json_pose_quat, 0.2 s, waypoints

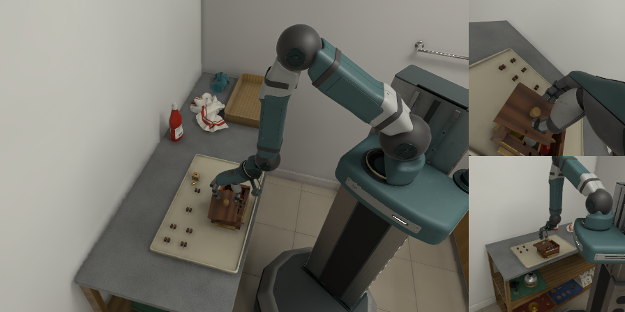R 300 -355 132, 0 0 -100, 53 -85 0, 43, tips 15 17 124, 21 73 125, 4 77 125. Base. Camera 810 160 1047, -51 -49 -70, -74 67 6
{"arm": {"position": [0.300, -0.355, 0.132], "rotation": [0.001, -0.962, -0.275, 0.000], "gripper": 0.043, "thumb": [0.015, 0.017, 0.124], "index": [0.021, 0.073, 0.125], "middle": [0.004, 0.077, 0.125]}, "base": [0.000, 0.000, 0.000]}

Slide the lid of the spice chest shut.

{"arm": {"position": [0.298, -0.354, 0.126], "rotation": [0.000, -0.961, -0.276, 0.000], "gripper": 0.028, "thumb": [0.015, 0.026, 0.124], "index": [0.021, 0.068, 0.125], "middle": [0.004, 0.066, 0.125]}}
